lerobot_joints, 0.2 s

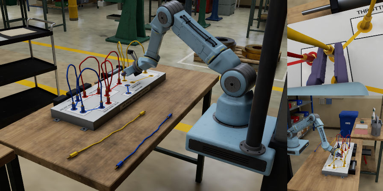R joints 9 53 -16 101 -27 -44 -136, 716 -175 89, 84 1 -55, 1 -100 0, 14. Torso joints 569. Base. Camera -180 1164 685, 46 -79 -42, -86 -50 1
{"j1.pos": 8.7, "j2.pos": 52.7, "j3.pos": -15.8, "j4.pos": 100.9, "j5.pos": -27.1, "j6.pos": -44.0, "j7.pos": -136.0, "grip.pos": 20, "t1.pos": 569.0, "forward.pos": 0.0, "left.pos": 0.0, "turn_left.pos": 0.0}

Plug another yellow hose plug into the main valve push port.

{"j1.pos": 8.7, "j2.pos": 53.5, "j3.pos": -15.8, "j4.pos": 100.7, "j5.pos": -26.2, "j6.pos": -44.7, "j7.pos": -136.3, "grip.pos": 0, "t1.pos": 569.1, "forward.pos": -0.1, "left.pos": 0.1, "turn_left.pos": 0.0}
